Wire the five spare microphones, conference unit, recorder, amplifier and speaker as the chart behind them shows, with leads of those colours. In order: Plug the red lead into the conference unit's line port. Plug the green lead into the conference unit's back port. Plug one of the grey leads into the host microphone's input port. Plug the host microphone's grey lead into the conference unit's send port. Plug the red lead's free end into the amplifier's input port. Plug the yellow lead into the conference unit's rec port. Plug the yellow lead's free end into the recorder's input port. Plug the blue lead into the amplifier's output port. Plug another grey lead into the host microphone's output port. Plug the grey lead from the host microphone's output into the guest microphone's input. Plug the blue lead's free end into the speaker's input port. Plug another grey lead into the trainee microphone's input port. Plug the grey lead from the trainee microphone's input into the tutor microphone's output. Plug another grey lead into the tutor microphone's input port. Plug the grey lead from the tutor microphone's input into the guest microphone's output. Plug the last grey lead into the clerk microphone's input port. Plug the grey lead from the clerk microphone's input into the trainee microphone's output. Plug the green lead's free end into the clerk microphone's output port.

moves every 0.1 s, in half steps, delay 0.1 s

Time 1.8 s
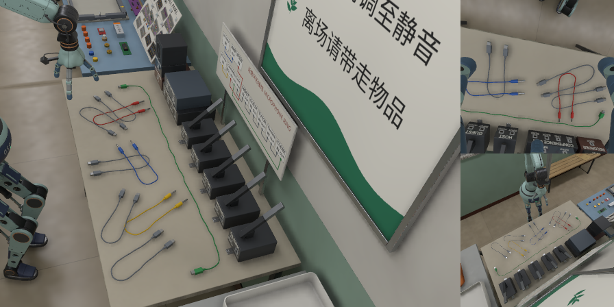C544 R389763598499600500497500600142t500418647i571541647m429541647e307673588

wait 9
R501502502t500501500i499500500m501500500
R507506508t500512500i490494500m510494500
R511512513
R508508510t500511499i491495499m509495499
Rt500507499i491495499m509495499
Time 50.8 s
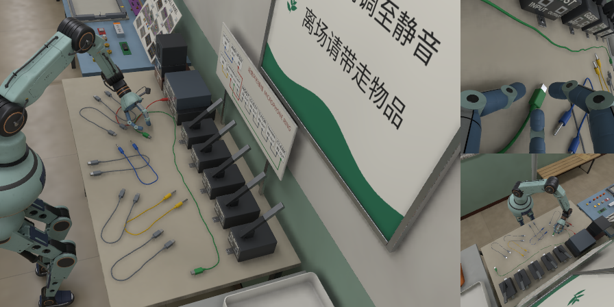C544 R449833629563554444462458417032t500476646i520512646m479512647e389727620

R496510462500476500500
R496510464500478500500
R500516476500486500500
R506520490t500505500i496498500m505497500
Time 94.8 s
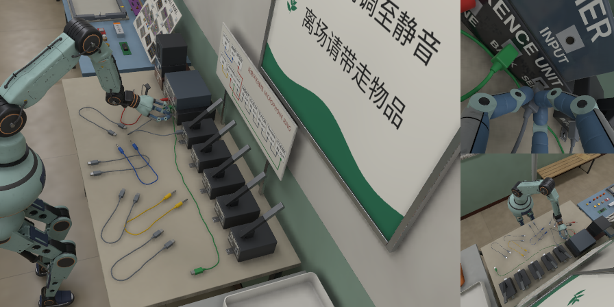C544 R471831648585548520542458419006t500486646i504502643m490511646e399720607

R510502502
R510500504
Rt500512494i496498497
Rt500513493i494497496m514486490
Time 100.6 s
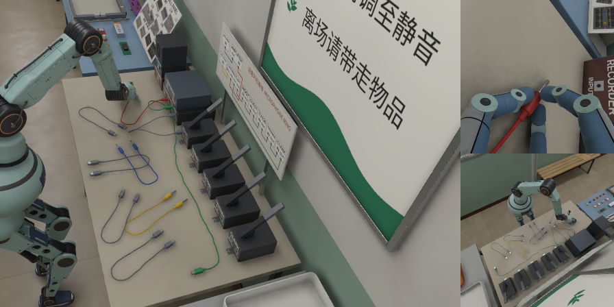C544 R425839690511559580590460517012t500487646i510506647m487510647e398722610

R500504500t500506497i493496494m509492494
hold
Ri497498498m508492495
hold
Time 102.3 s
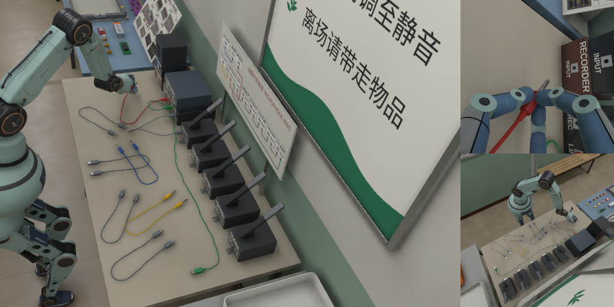C544 R427828689536558573591460487008t500486646i507503644m487508647e388712610

R502494500500548500500t500507497i497498498m507492496
R502494500500548500500i497498498m507492495
R502496500500550500500
R504496500500550500500i498499499
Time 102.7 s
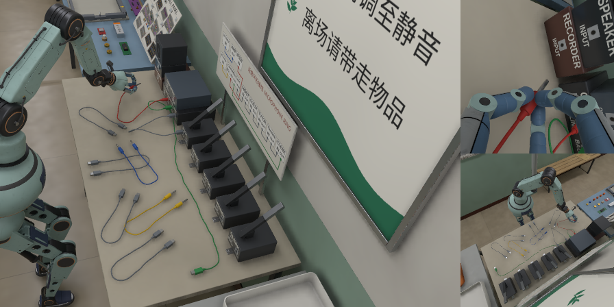C544 R428826688559558556581461456006t500487646i505503643m488508646e380712616

R506496500502550500500
R506496500502546500500
R504498500500534498500
R502500498500522498500
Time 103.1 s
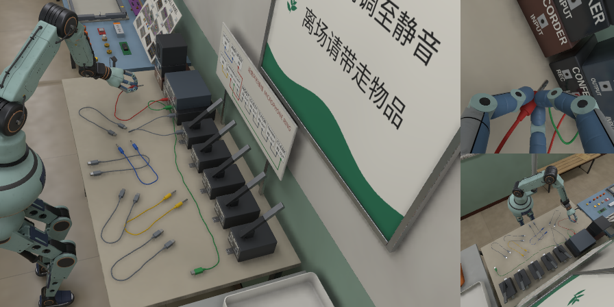C544 R430825687574558533561461431006t500487646i505502643m488508646e374716621

R502498500500512500500t500505498i502501501m504494498
hold
R500500500t500505497
Rt500504498i501501501m503494498
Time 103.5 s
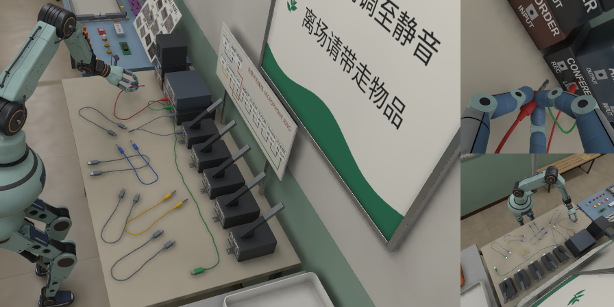C544 R430825687577558528556461427008t500487646i506503643m487509647e373716622

R502500500t500503498i502501501m502495498
R512492498
R526480494
R546464484
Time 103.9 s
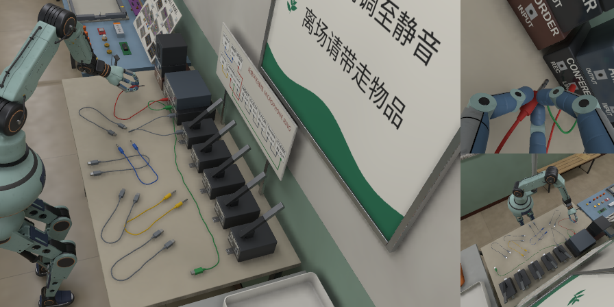C544 R432824687577558528556461427009t500486646i508504644m487508647e375715621

R562454474500498500500
R562458458
R556466442500496500500
R542480426
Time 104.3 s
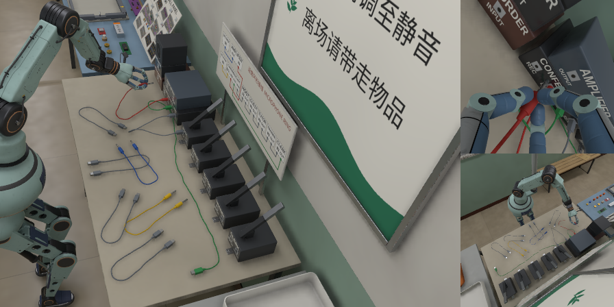C544 R443816681577558528556461427010t500486646i508504644m487508647e379710614

R532492416500498502500
R526502414500498502500
R526506416
R536506432
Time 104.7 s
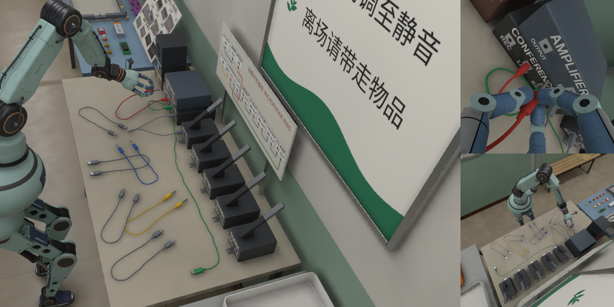C544 R450814664575558531559462429010t500486646i508504644m487508647e384703604

R544506450
R540504476
R528500498
R514500506t500503499m504496498
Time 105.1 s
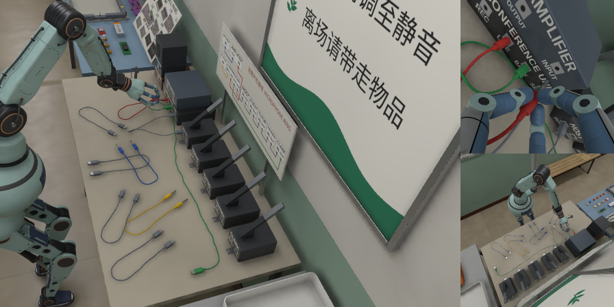C544 R459815653575558531559462429010t500486646i508504644m486508647e389702598

hold
R500500500500498500500
hold
hold
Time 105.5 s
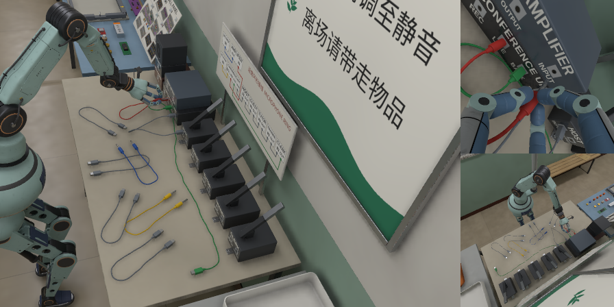C544 R460815654575558531559462429010t500486646i508504644m487508647e389702598

hold
R514500506500498502500
R526500510
R524500508500498502500
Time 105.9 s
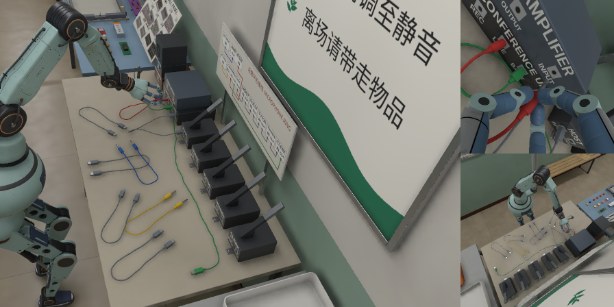C544 R462815654574559532560462429010t500486646i508504644m487508647e390703598

R518500506
R516498506
R514500506
R514500506
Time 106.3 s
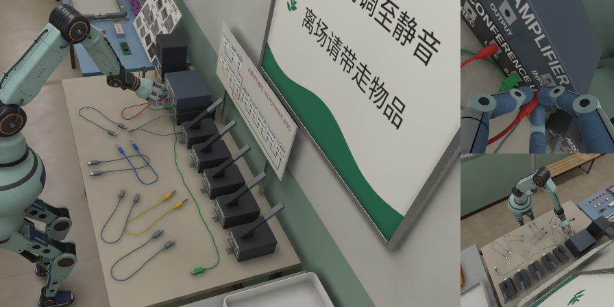C544 R466815656574559532561463430010t500486646i508504644m487508647e392704598

R514500506
hold
hold
R502498500m504497498
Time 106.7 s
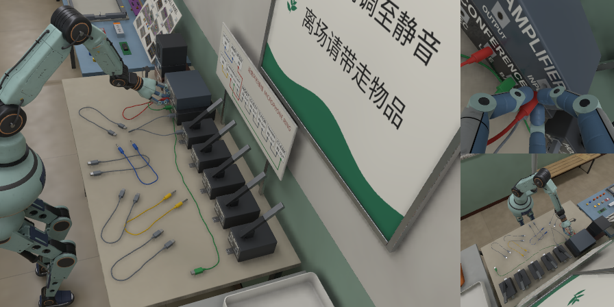C544 R468815657574560532561463430010t500486646i508504644m487508647e393705598

hold
hold
Rt500504498i499500499m505497497
Rt500502499i499500500m503498499
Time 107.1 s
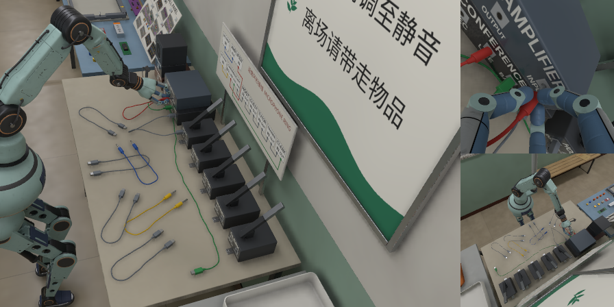C544 R468815657574560532561463430010t500486646i508504644m487508647e392705598

Rt500499500i501500500m500500501
Rt500497500i503501500m498501500
Rt500496500i505502501m496502500
Rt500492500i509506501m493504499
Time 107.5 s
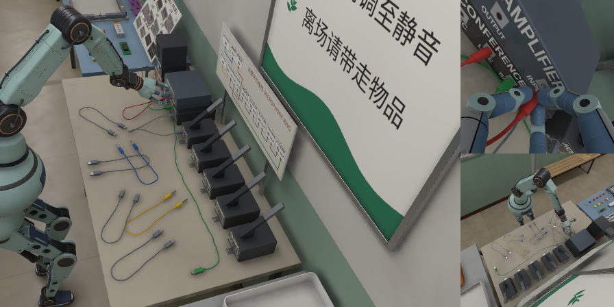C544 R468815657574559532561463430012t500484646i509504644m486509647e393705598

R500502500i509506502m494503500
Ri508505502
hold
R496506498500500494500i503502501
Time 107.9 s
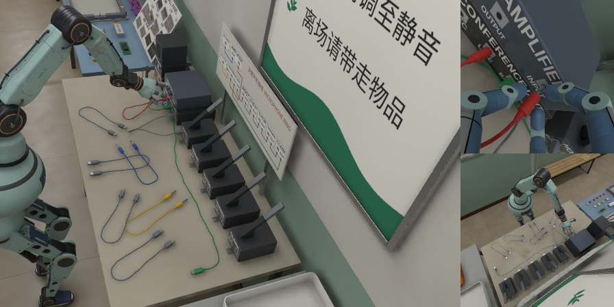C544 R468815657574559532561463430029t500477646i518510646m480512647e393705598

R488514496504502482500
R478518492506504474500
R470514490508504472500
R474508490506504476500
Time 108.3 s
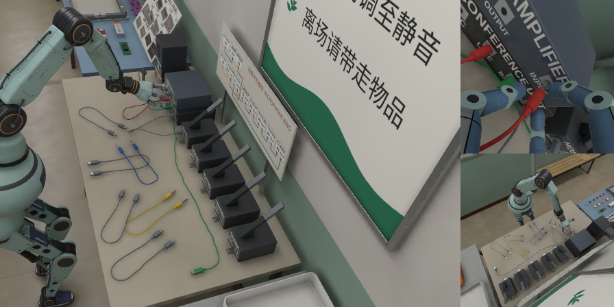C544 R465817655582548532554457428031t500477646i520512647m480512647e393710603

R486504496
hold
hold
hold
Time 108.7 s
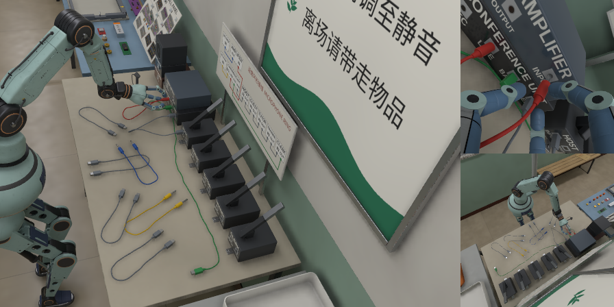C544 R463818654585541532550454426031t500477646i520512647m480512647e393712605

R500498498t500501500i498499499m502498499
R498496498t500505498i493496497m508495497
Rt500504500i496497500m505497500
Rt500504501
Ri499499501m502499501
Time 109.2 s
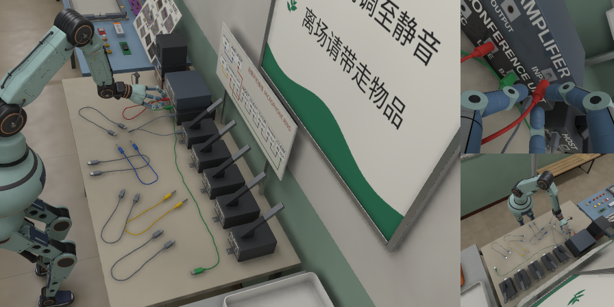C544 R462817654586541532550454426021t500480646i516509646m485509646e393711605

Rt500504500i497498500m504498500
Rt500505500i496498500m505497500
Rt500505500i496498500
Rt500505500i496498500m504497500
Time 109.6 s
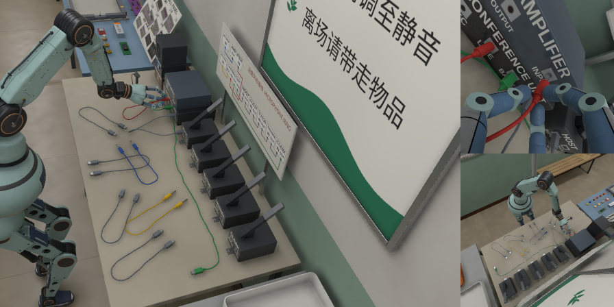C544 R462817654586541532550454426015t500484646i514508646m487507647e393711605

Rt500505500i496498500m505497500
Rt500505500i496498500m505497500
Rt500503498i496498498m505497497
Rt500508495i489494493m512493492
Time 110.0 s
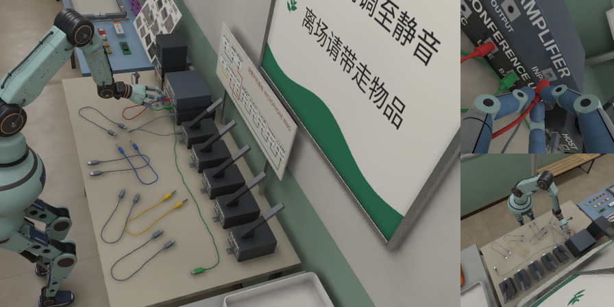C544 R462817654585541532550454426007t500489648i511506647m491505648e393711605

R502500500t500514491i483490487m518490486
Rt500516491i481489487m520489486
hold
R502500502
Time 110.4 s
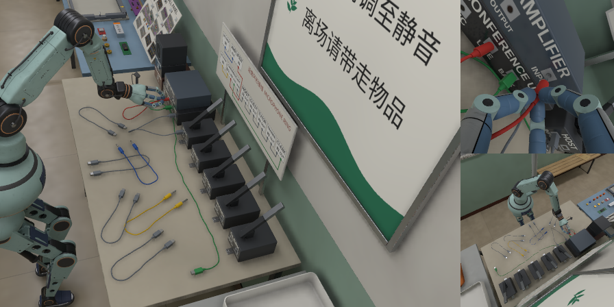C544 R463817654586541532549454426005t500489646i510505646m492505646e393711605

R508498504
R514498506
R518498508
R524500510
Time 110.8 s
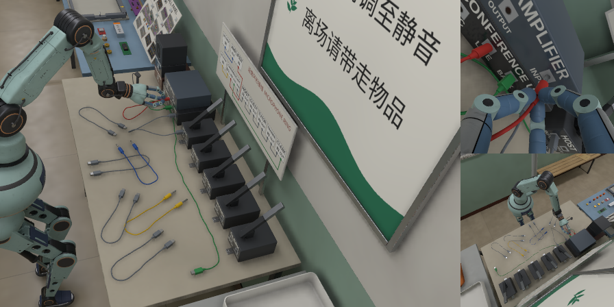C544 R464817655586541532549454426004t500490646i509505646m492505646e393711605

R524500508
R526498510
R528500512
hold
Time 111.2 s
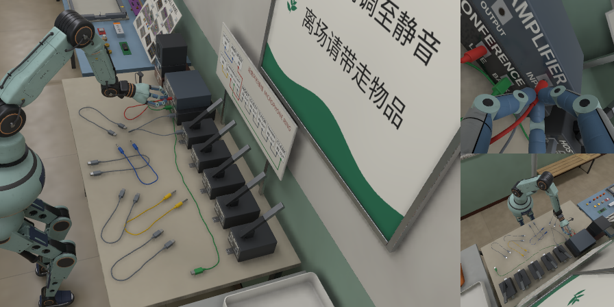C544 R467817656585541532550454426004t500489646i509505645m492505646e394712605

hold
hold
R504500502t500513493i485492490m517491489
R496500500t500503497i495498496m505497495
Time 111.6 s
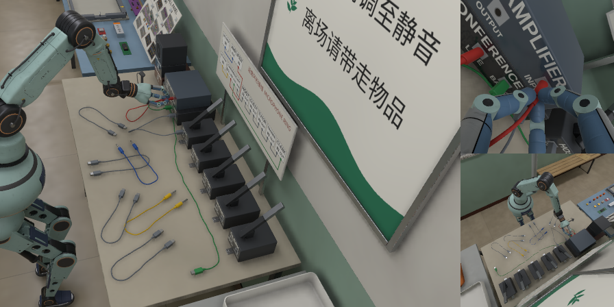C544 R468817656585541532550454426004t500489646i509505645m492505646e394712605

R490498498t500491500i507505501m492504500
R484492494t500487500i512507501m488507500
R474482488t500486501i514508502m486507501
R470476478t500493501i508504501m491505501
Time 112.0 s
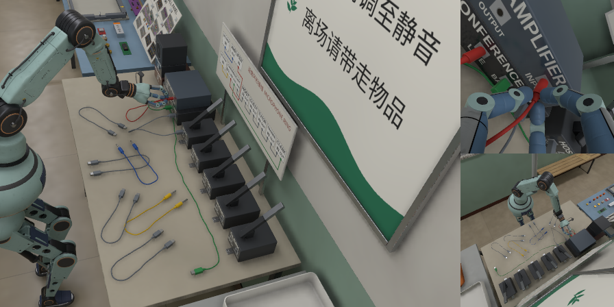C544 R466816656586541532550454426016t500483646i513508645m487507645e393711604

R472474446500496502500m497502501
R478480410500492502500
R493496388498492504500
R509510386498490504500
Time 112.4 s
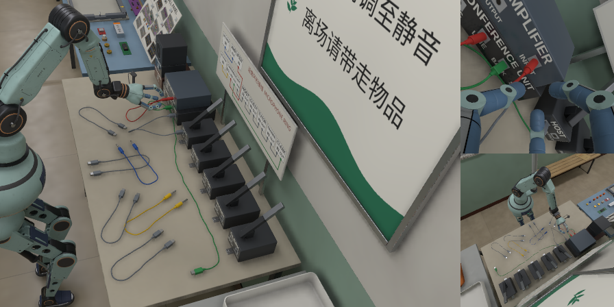C544 R459811641584542536553455428033t500476647i521512646m479512647e392701594

R515514382496488504500
R515516380496488506500
R515514380496488506500
R515516382496488506500
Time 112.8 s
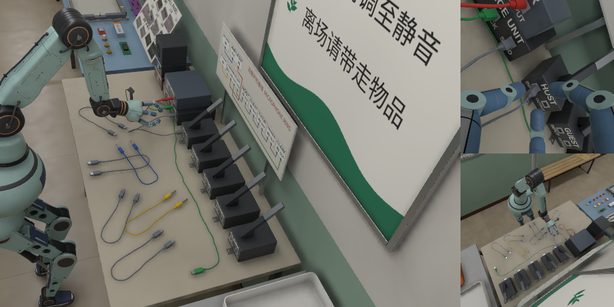C544 R462814616578546542561456434032t500476647i521512646m479512647e400699578

R515516384496486506500
R515516380496486506500
R513516380496486504500
R513516382494486504500
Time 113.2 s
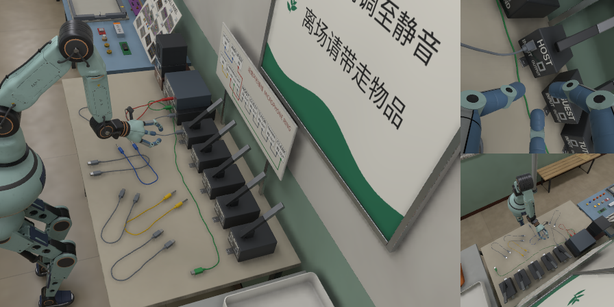C544 R465817593573550547568457441032t500476647i521512646m479512647e405699563

R513514384494486506500
R513514382496486506500
R513516382496486506500
R513516382494486506500
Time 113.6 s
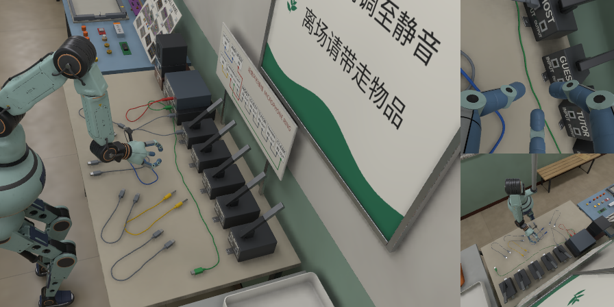C544 R467820565565554554576458451032t500476647i521512646m479512647e409702539

R513514384494488504500
R513516386496490504500
R516530402496492504500
R516542422496494502500
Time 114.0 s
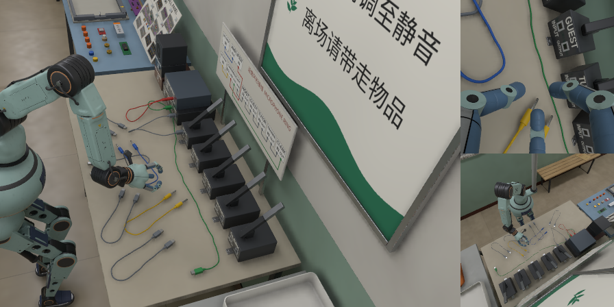C544 R470824540558557558582459459032t500476647i521512646m479512647e410709523

R514540460
R510532492
R504516504
R500506504
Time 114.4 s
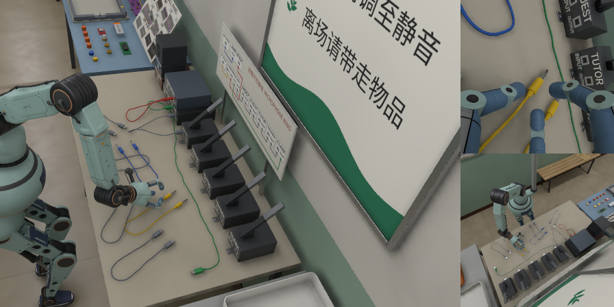C544 R473832533556558559583459461032t500476647i521512646m479512647e413715519

R500500500
hold
R502500502
R516504512500498500500
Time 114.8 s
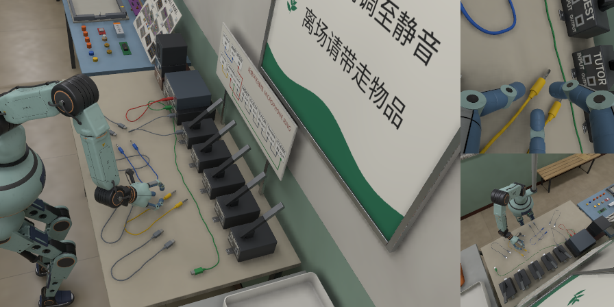C544 R473832533556558558583459461032t500476647i521512646m479512647e413715519

R532508522500494500500
R538510526500494500500
R536512524500496500500m501499500
R524516516500498500500t500504499i496498499m505497498
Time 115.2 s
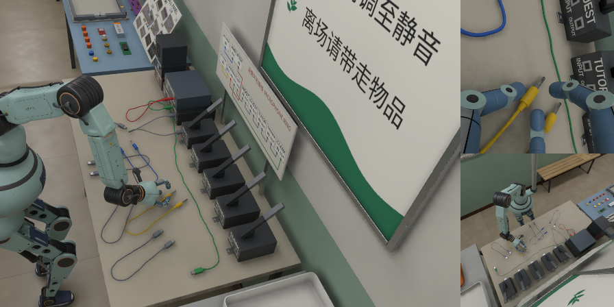C544 R480835538554558561584459464032t500476647i521512646m479512647e417719522

R512522510t500502500i498499500m502499500
R504518504t500503499i496498499m504498499
R500510500t500499500i501501500m499500500
R500508500t500498501i500500501
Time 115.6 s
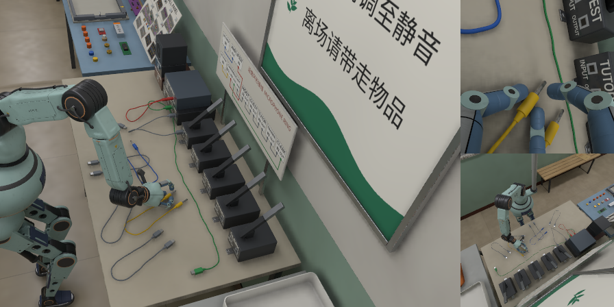C544 R482838539554558561584459465025t500480645i518510646m483510646e419721522

R500508498m498501501
Rt500501502i497498501m503498501
Rt500501502i496497500
Rt500502502i495497500
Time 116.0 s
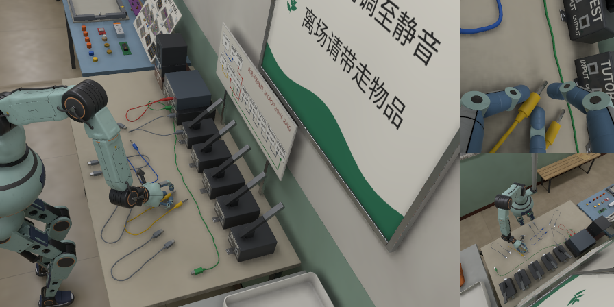C544 R482838539554558561584459464022t500483645i518510647m484510646e419722522

Rt500502501i495497500m504497500
Rt500503501i495497500m504497500
Rt500498501i495497500m500499500
Rt500500499i497499498m503497498
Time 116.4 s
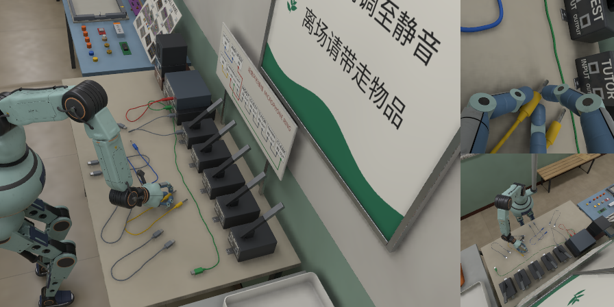C544 R482838539554558561584459464013t500487646i512507647m487509647e419722522

Rt500503498i494497496m507494495
Rt500506497i492496494m510492494
hold
Rt500505498i497498498m507492496
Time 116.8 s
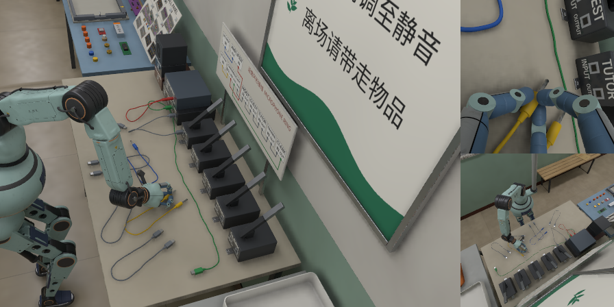C544 R482838539554558561584459464007t500487645i506503643m489509646e419722522

Ri498499499
hold
R500502500m507492495
R500496500
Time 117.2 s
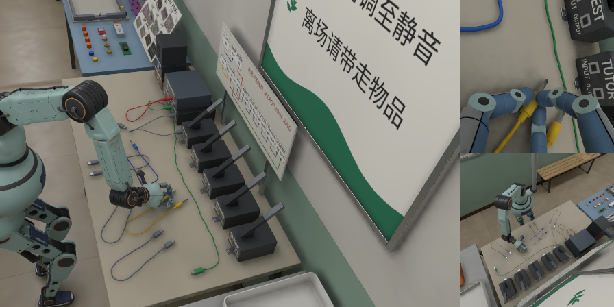C544 R482838539554558561584459464007t500487645i506503643m489509646e419722522

R500490500
R500480502500502500500t500505498i500500501m505492496
R502470508t500504498i502501501m503493497
R502456534500498500500
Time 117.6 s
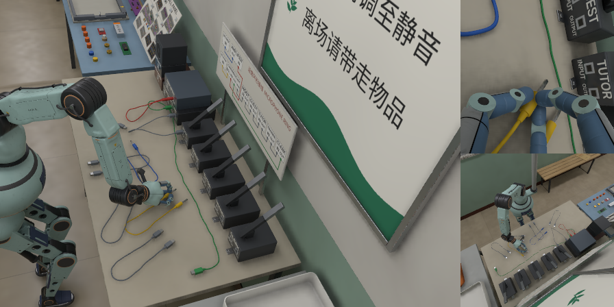C544 R482834540554558560584459464007t500486646i506503643m488508646e418719523

R500446560500492500500
R498458582500474500500t500503498m502494498
R498476596500456500500t500503499i501501501m501495499
R497490600500450500500m502495498
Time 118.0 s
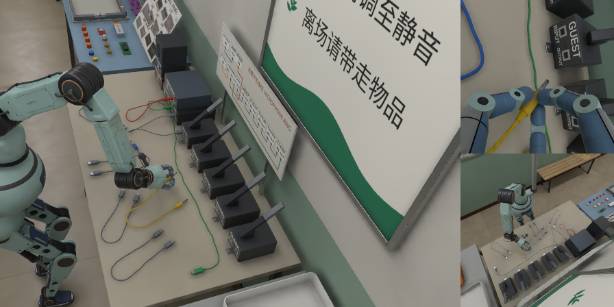C544 R481826557543559569589459480009t500486646i508504644m487508646e416713532

R491494600500454500500t500504499i499500500m504494498
R483494600502466500500t500505498i498499499m505494497
R475496598502478500500t500503499i501500500m502496499
R468496596500486500500m502496498
